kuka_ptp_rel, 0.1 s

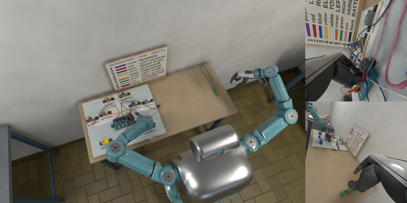R joints 99 81 -61 89 124 -81 -23, 474 -389 242, -4 31 -95, 75 64 18, 15, tips 15 26 124, 15 68 126, 7 44 74. L joints 120 53 -123 123 38 -88 68, 531 345 63, 6 60 -80, -100 -2 -9, 2, tips 14 -36 124, 16 -61 126, 7 -45 63. Torso joints 231. Base. Camera 23 322 1356, 41 -12 -90, -33 -95 -2

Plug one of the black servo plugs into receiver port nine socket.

R: GRIP(15.0)
L: GRIP(0.0)
